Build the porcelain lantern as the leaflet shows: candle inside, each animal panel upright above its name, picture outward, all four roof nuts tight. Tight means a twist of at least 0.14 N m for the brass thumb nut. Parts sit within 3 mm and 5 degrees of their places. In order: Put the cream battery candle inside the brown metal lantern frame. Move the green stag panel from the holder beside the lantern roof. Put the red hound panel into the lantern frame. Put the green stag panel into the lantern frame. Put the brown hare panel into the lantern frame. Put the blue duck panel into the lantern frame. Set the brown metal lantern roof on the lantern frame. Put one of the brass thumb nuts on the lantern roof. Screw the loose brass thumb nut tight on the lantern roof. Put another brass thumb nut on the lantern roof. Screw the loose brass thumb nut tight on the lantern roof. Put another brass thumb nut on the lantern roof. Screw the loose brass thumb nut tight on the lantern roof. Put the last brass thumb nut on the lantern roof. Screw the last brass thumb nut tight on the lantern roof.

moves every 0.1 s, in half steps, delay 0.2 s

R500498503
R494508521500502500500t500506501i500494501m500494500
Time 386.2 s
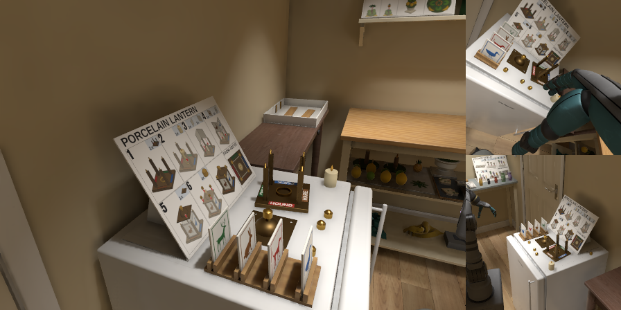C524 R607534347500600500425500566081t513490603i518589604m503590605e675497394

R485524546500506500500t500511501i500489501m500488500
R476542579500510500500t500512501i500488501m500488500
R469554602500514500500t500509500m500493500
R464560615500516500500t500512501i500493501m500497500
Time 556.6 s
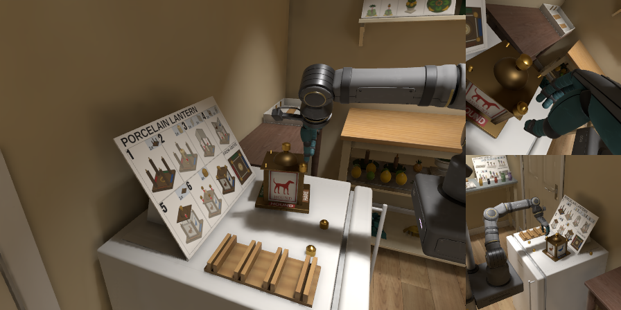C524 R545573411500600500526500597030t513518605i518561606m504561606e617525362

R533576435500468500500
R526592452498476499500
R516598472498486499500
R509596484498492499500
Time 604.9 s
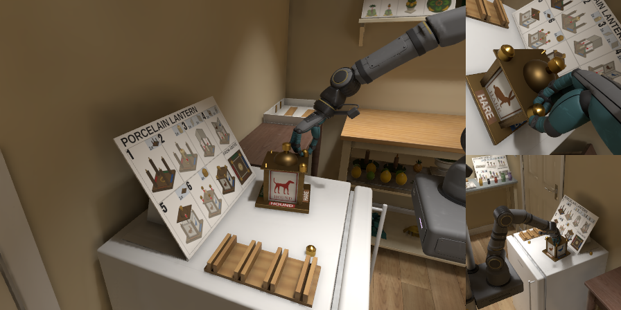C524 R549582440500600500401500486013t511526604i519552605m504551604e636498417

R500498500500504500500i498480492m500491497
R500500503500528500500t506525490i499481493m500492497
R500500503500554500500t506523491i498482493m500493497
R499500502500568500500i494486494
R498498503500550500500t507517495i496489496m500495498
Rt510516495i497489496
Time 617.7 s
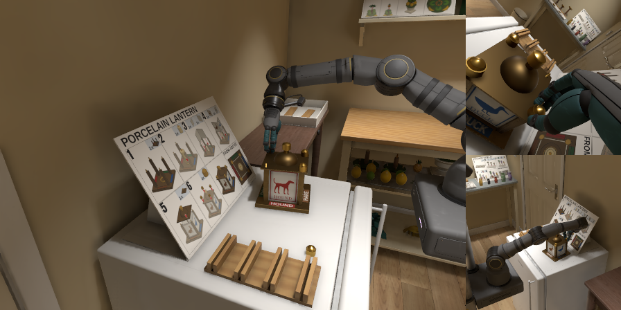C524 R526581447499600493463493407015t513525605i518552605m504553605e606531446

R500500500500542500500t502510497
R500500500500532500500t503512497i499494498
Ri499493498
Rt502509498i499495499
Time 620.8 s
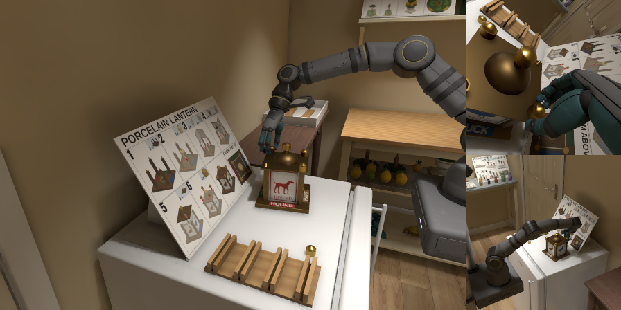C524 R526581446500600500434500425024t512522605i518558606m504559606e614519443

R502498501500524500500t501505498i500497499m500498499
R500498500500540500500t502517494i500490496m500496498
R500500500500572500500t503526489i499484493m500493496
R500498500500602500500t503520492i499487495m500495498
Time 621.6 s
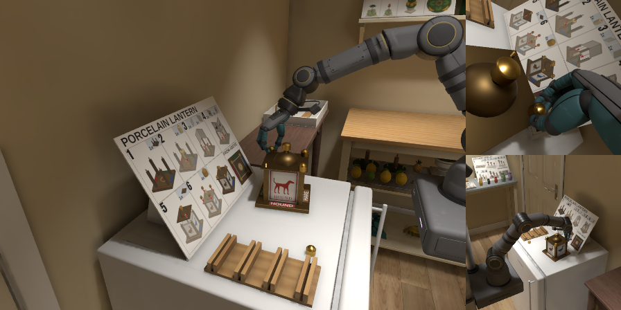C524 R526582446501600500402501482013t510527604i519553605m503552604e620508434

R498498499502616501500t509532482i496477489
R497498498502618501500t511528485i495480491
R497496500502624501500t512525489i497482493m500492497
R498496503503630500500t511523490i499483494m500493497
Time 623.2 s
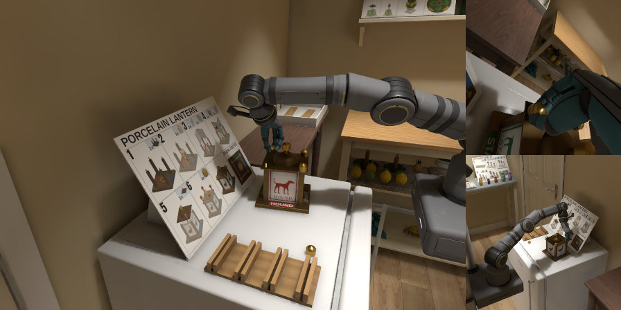C524 R526581446500600500567500575012t513528604i514554605m503551604e587539409

R499498504500498500500t502514495i499489496m500498499
R499498504500494500500t500501500i499499500m499500500
R499496504500486500500t500499500i499501500m500501500
R500492503500472500500t501499500i499502500m500501500
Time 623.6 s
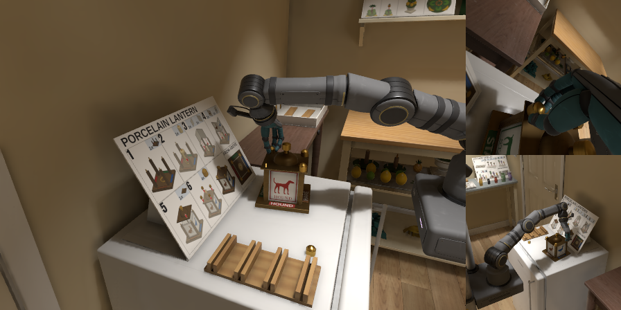C524 R526581446500600500567500575013t513527604i517555605m503552604e587540409

R500492503500448500500t501499500i499502500m500502500
R502492501500418500500t501498500i499502500m500502500
R502492501500392500500t500494500i500504500m500506500
R503494500500378500500t500494500i501502500m500506501
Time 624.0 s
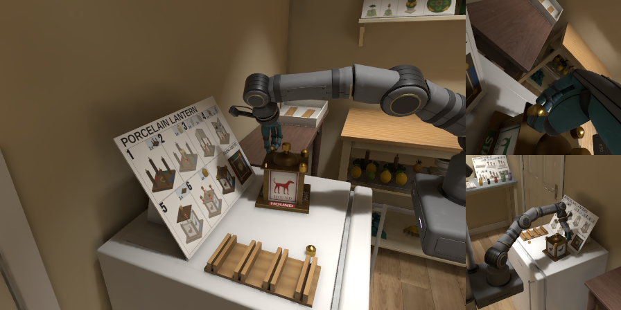C524 R525581447500600500545500589019t513524604i516557605m503555604e592528403

R503496500500372500500t500496500m500504501
R503498500500370500500t500499500i501500500
R501498498500370500500i501500500
R503500500500372500500
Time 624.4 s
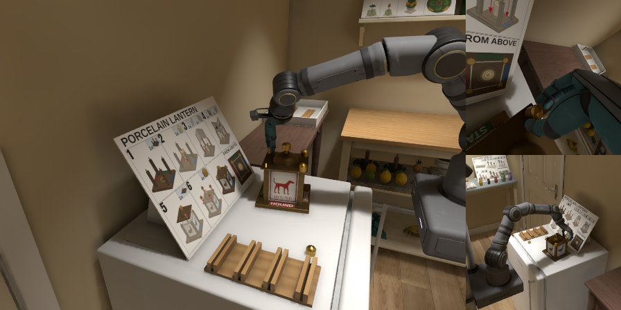C524 R526580447500600500475501597028t513519604i517560605m503560605e607511400

R502500501499374502500
R502498501499380502500
R499496504500384503500
R499496504500386503500
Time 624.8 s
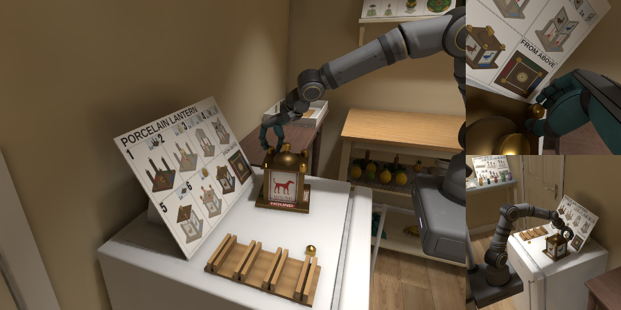C524 R526581446501600499422501562028t513519604i518560605m503560605e616504407

R499498504499384502500
R499498504497380500500
R498498503496376502500
R498498503496372502500
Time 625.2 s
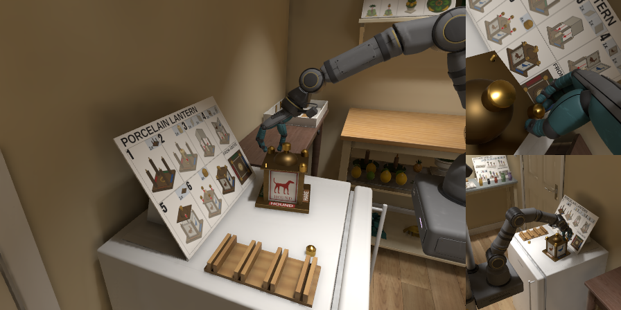C524 R526581446502600502400502500028t513519604i518560605m503560605e621504423

R498500503496374502500
R501502506496394502500
R501504506496422499500
R502504504496456499500
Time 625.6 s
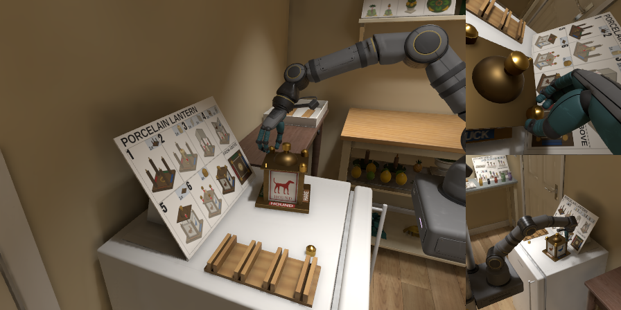C524 R526581446500600502430501428028t513519604i518560605m503560605e614517441

hold
hold
hold
R502500501500500500500
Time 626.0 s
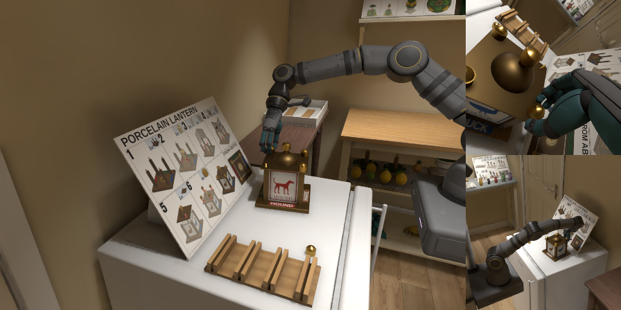C524 R526581446500600500446500416028t513519604i518560605m503560605e610523443

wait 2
R500498500500502500500t500502500i500497500m500498500
R500498500500504500500t500504500i500494500m500495500
R500498500500508500500t500504500
R500500500500512500500t499504500i500494500m500495500
R500500503500524500500t499504500m500495500
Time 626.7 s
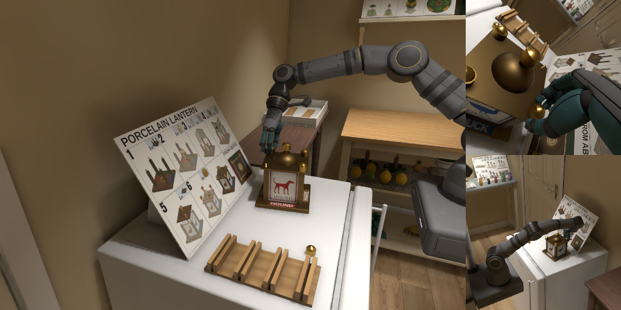C524 R526581446500600500445500417022t513522604i518556606m503557605e610522443

R500498503500540500500i500499499
R500498500500572500500t501507498i500493498m500498499
R500498500500604500500t503522492i499482493m501494497
R501500498500628500500t504525489i499480492m501493496
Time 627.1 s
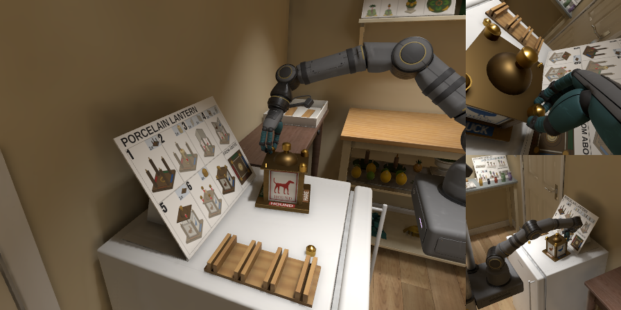C524 R526581446500600500435500424017t512524605i518554606m503552605e613519442

R503500500500636500500t505525489
R501500498502630501500t506527488i498480491m500493497
R501498498502622501500t507528486i497479490m500492496
R500498500500616500500t507528487
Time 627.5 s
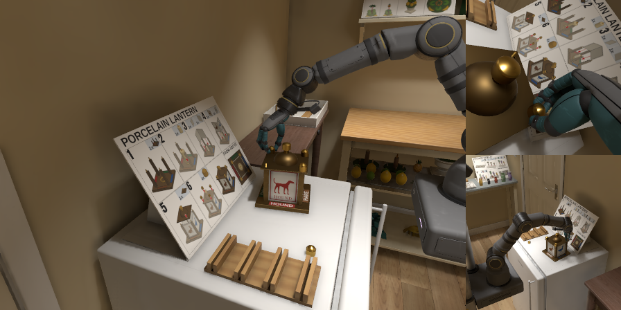C524 R526582446501600500402501479013t511526604i519552605m504551604e620507431

R498498499500614500500t507525489i496481492m500492497
R497498498500616500500t509521491i494483493m501494498
R497498498503624500500t510518493i494485494m501496499
R497496500504632501500t510514495i495486494m501498499
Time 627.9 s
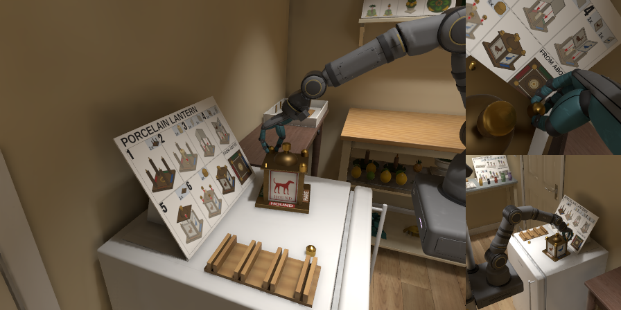C524 R526582447501600499412501547009t508528603i523551605m503550604e618503414

R496496499506638499500t509512496i496487495m500499499
R496496499504640498500t507511497i496488496
R496498499503642500500m500501500
R497498500501636498500t504517494i499486495m500499500
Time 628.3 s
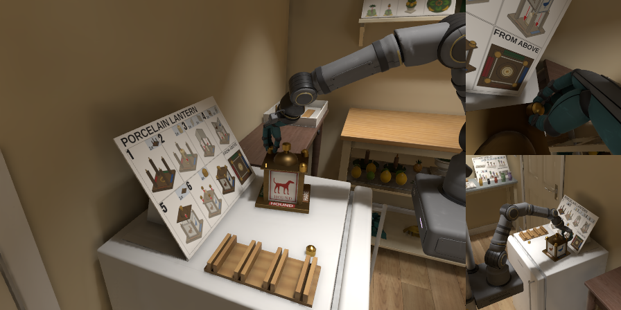C524 R526581447500600499476501597013t514525604i518552605m503550604e605513399

R498498499501616498500t504521492i500484494m500498500
R498498499501588498500t505524490i500483493m501496499
R500500500500552500500t506525489i500482492
R500500500500526500500t506523490
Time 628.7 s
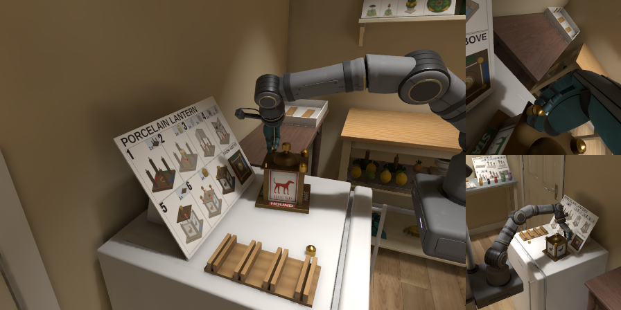C524 R526581447500600500549500587014t513525604i517552606m503551604e590532403

Rt506522491
hold
R499498502
R499498502498498499500t504515495i498487496m500497499
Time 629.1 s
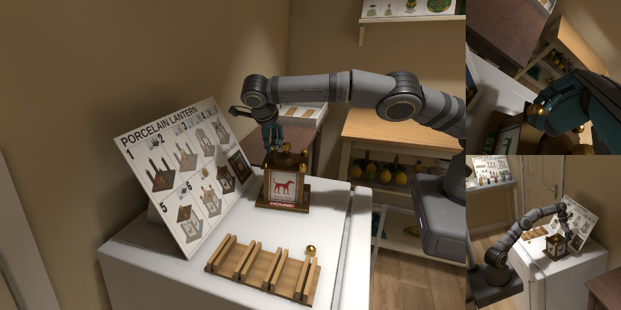C524 R526581446500600500563500578013t513526604i519552605m504551604e588536406

R499498502498494499500t501505499i499496499m500499500
R499498502500488500500t500499500i500501500m500501500
R499496502500476500500t500499500i501501500m500501500
R499494502500458500500t501499500i501502500m500502500
R500492500501424498500t501498500i500502500m500503500
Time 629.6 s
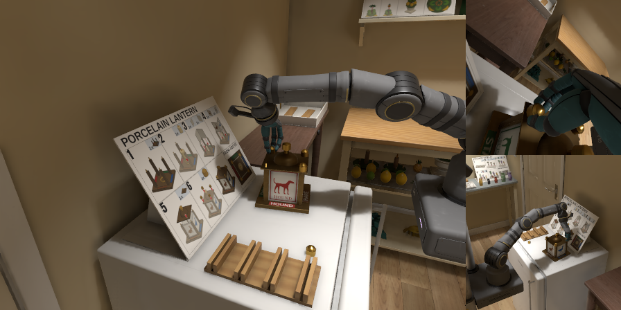C524 R526581447500600500560500580016t513524604i519554606m504552605e589534405

R501492498500394500500t500495500i500505500m500506500
R504494498500374500500i499505500m500506500
R504496498500366500500m500504500
R503498500500364500500t500499500
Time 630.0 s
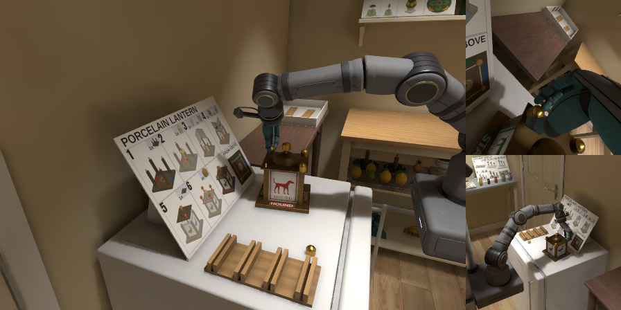C524 R525580447500600500529500596022t513522604i519557606m504556605e595523399

R501498498500364500500
R501498498500368500500i500500499
R500498500500374500500
R500498503502380501500
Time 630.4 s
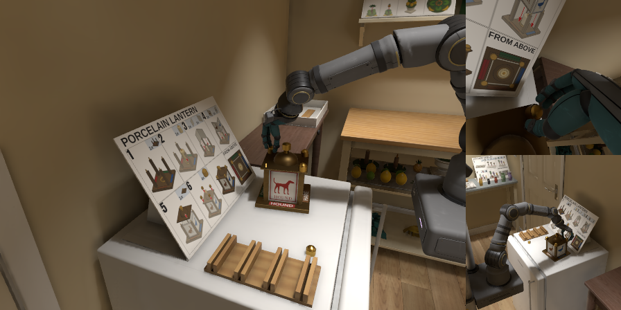C524 R526580446501600499445501584029t513519604i518560606m504560605e614506404

R501498506500384503500
R501496506499382502500
R499496504499376502500
R496496502496368502500
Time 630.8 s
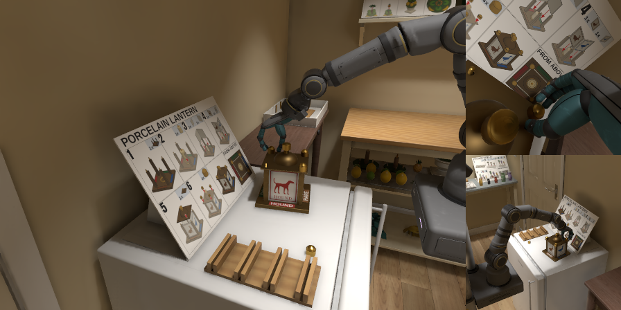C524 R526581446501600501404501529028t513519604i518560605m504560605e620503419

R496496502496364502500
R498498503496364502500
R500500503496364502500
R502504504496380502500
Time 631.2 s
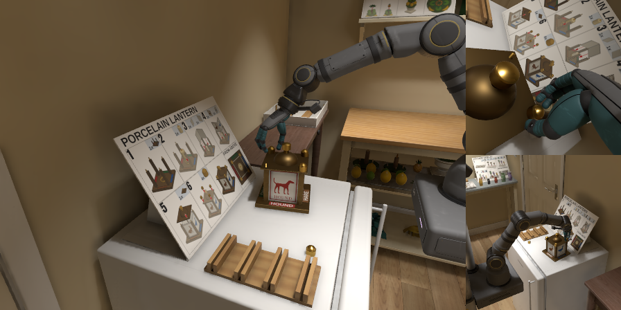C524 R526580446501600502410502456028t513519604i518560605m504560605e617512436

R502506504496406499500
R502506504498440499500
R502504501498470499500
hold
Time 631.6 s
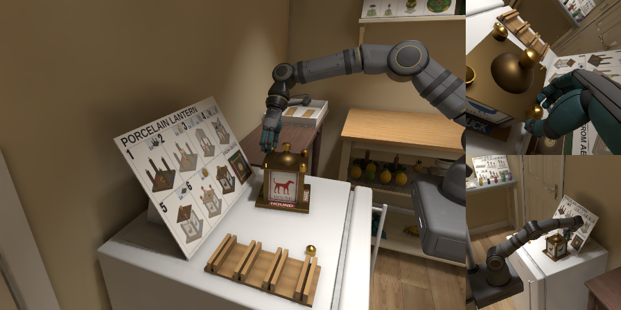C524 R526581447500600500456500410028t513519604i518560605m504560605e606527443

hold
hold
R502498501500502500500t500502500i500499500m500498500
R502498501500506500500t500504500i500493500m500496500
R502498501500508500500t500504500i500492500
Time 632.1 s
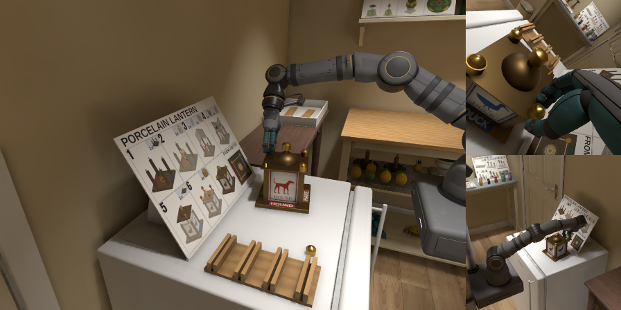C524 R526581446500600500464500407028t513519604i518560605m504560605e605529443

R500498500500512500500t500504500i500496500m500496500
R499498502500522500500t500503500i499497500m500496500
R499498502500540500500t500503500i499501500m500496500
R500498500500568500500t500504499i499497499m500499500
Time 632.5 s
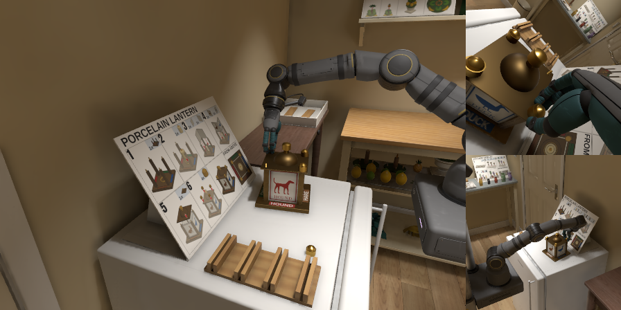C524 R526581446500600500459500409019t513523604i518554605m504555605e606526443

R500498500500596500500t501517494i499488496m500496498
R503498500500614500500t502519494i500487496m500496498
R503498500500620500500t503521492i500486495m500495498
R501498498500622500500t505525489i499483493m500495497
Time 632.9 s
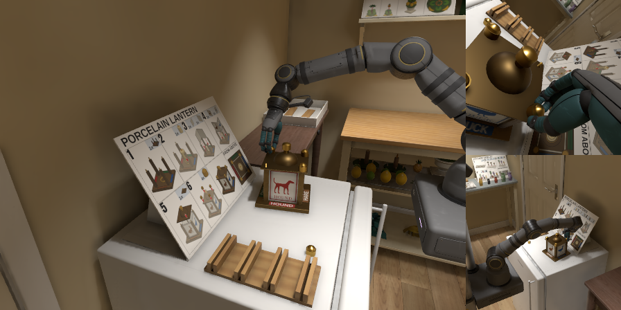C524 R526581447500600500433500426015t512525604i517553605m504552604e613518441

R501500498502622501500t506528487i499481492m500493497
R500500500502620501500t507531485i499478490m500491496
R498498499502616501500t508535480i498475487m500490495
R498498499500614500500t509532482i497476488
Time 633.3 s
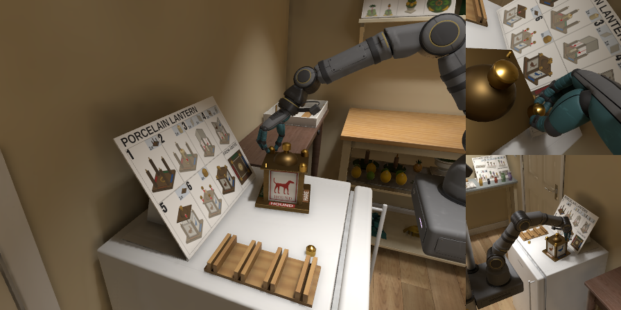C524 R526582447501600500400501497012t510527603i520552605m504552604e620504424

R498498499500616500500t509530484i499477489m501492496
R497498500502618501500t509527487i499480491m501493497
R497498500503622500500t507525488i500481492
R497496500506622499500t506524489m500495498
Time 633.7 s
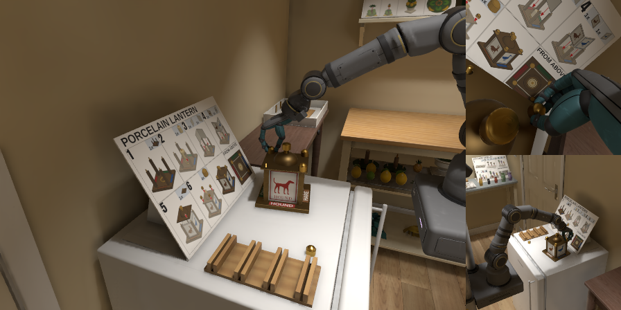C524 R526582446501600498415501552012t511528603i517553605m503551603e617504412

R497496500504624498500t506522490i498482492
R497496500504624498500t506522491i497483493
R496498502503624500500t507522491m501496499
R496498502503612500500t507521491i497484494m501497499
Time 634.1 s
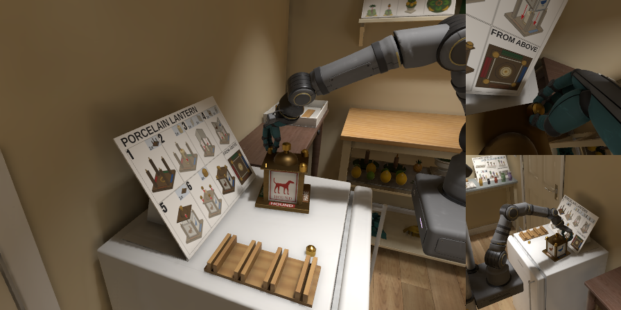C524 R526581446500600499469501595012t511527603i520552605m503551603e608510399

R499498502501594498500i499484494
R499498502501564498500t506522491
R499498502t506524490i500482493m500496498
Rt506525489i500482492
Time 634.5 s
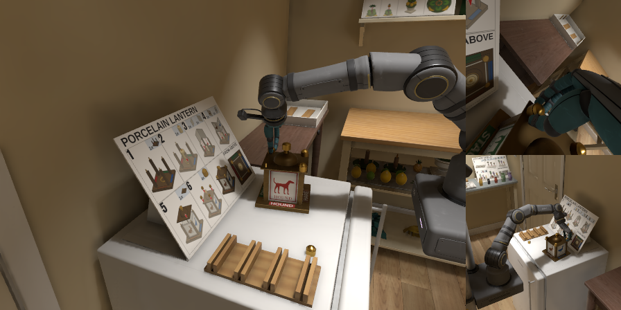C524 R526581446499600500534500594013t512526604i517553605m504551604e594525399

hold
R499498502t506524489
Rt506522491i498484494
R499498502500498500500t503510497i499493498m500498500
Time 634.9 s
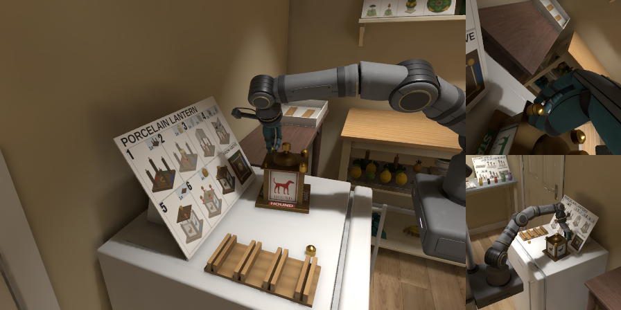C524 R526581446500600500548500588012t512526603i519552605m503551603e591530401

R499498502500492500500t500499500i501500500m500501500
R499496502500482500500t500499500i500501500m500501500
R499494502498466499500t500499500i500502500m500502500
R499492502500438500500t500499500i500502500m500502500
R500492500500408500500t500497500i500503500m500504500
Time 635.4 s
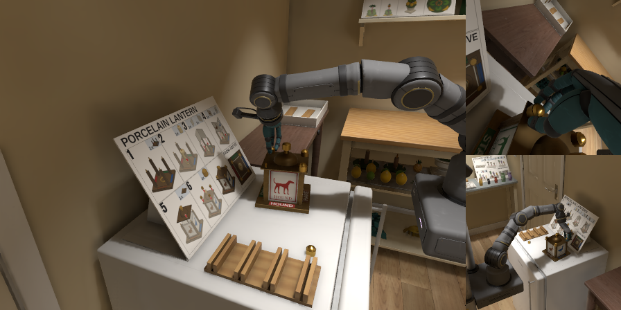C524 R526581447500600500543500590017t512524604i519554605m503552604e592528401

R503492500501384498500t501495500i500504500m500506500
R503494500501374498500i499503500m500505501
R501496498500370500500i499502500
R500498500499370502500
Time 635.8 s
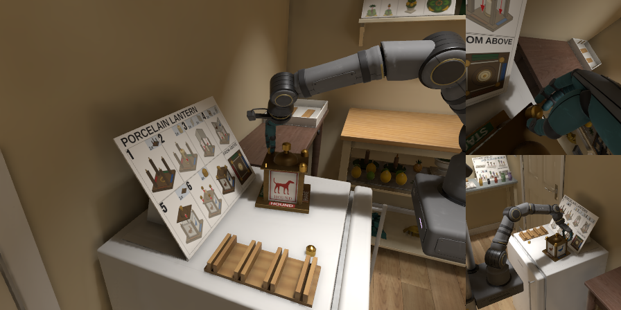C524 R526580447500600500492500600025t512520604i519558605m503557604e601517397

R500500500499372502500
R502500501499378502500
R502498504499384502500
R501496506499388502500
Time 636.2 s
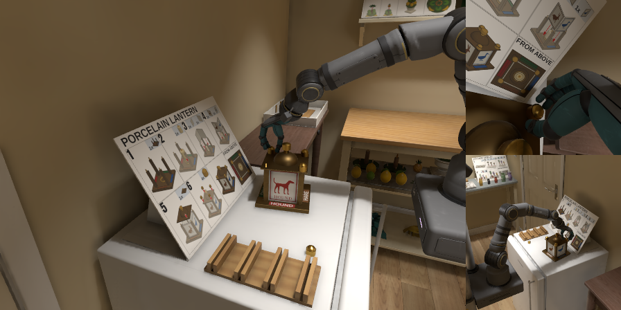C524 R526581446501600500420501560028t512519604i518559605m503559605e616504408

R498496506499386502500
R498498503499380502500
R498498503496374502500
R498498503496370502500
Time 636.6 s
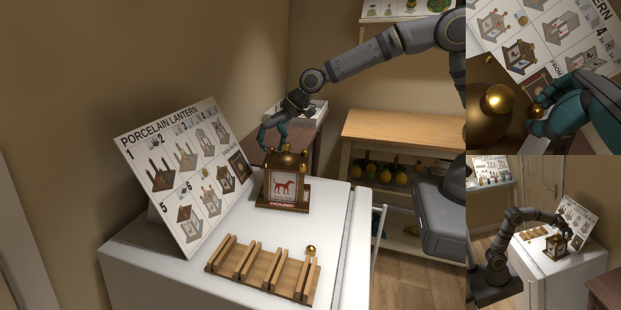C524 R526581446502600502400502498028t512519604i518559605m503559605e620505424

R499500504493376502500
R499504504494398501500
R502506504494428501500
R502504501497460500500
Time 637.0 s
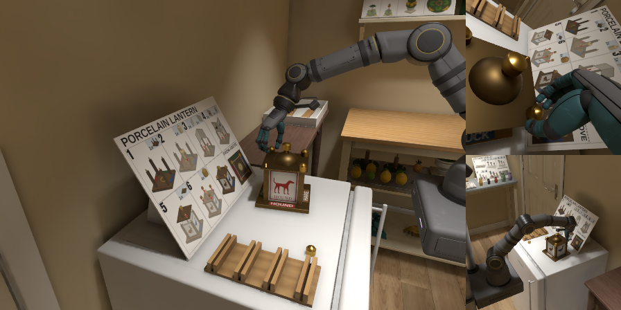C524 R526581446500600501425501433028t512519604i518559605m503559605e614515439

hold
hold
hold
hold
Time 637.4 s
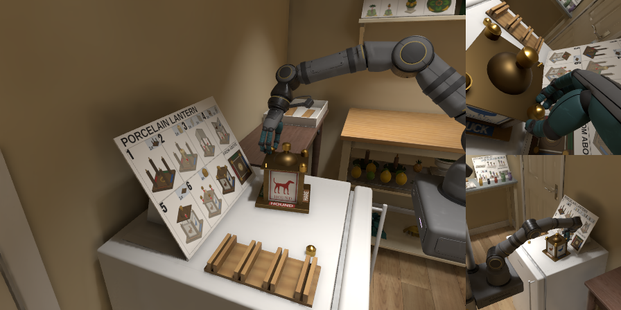C524 R526581446500600500438500421028t512519604i518559605m503559605e611520441

R500500503500504500500t500504500i500495500m500496500
R500498503500506500500
R500498503500508500500i500495500m500496500
R500498500500512500500t500503500i500496500m500496500
R500500500500522500500i500498500m500496500
R500500500500540500500t500503501i499500500
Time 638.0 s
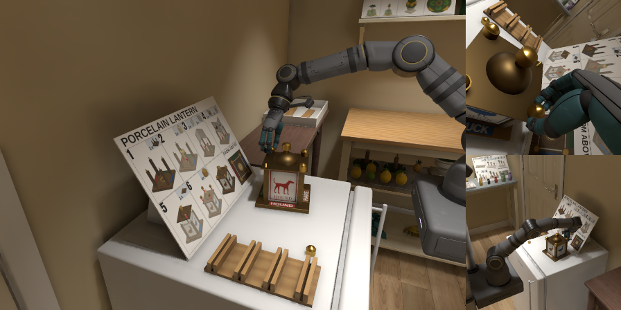C524 R526581447500600500436500423020t513522604i518555605m503555605e612519441

R500500500500572500500t501504499i499495498m500499499
R500500500500604500500t502516495i499488496m501496498
R502500501500626500500t503526489i499481493m501492497
R502500501500634500500t503524490i499483493
